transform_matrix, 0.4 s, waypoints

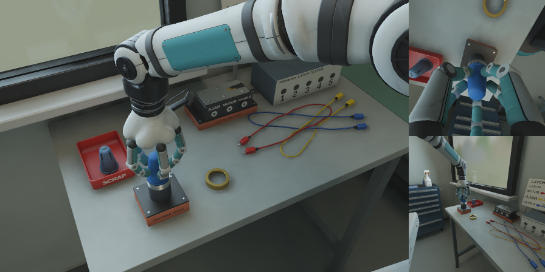R 494 341 136, 0 0 -100, -89 46 0, 34, tips 0 -24 147, 23 -7 147, 15 21 147, -15 21 147, -24 -8 147. Base. Camera -30 404 702, 69 -22 -69, -31 -95 0
matrix: -0.463 -0.887 0.001 0.494 -0.887 0.463 0.003 0.341 -0.003 0.000 -1.000 0.136; gripper: 0.034; thumb: 0.000 -0.024 0.147; index: 0.023 -0.007 0.147; middle: 0.015 0.021 0.147; ring: -0.015 0.021 0.147; little: -0.024 -0.008 0.147
base: 0.000 0.000 0.000

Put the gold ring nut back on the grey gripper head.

matrix: -0.462 -0.887 0.002 0.495 -0.887 0.462 0.004 0.329 -0.005 0.000 -1.000 0.194; gripper: 0.059; thumb: 0.000 -0.038 0.147; index: 0.037 -0.012 0.147; middle: 0.023 0.031 0.147; ring: -0.023 0.031 0.147; little: -0.037 -0.012 0.147
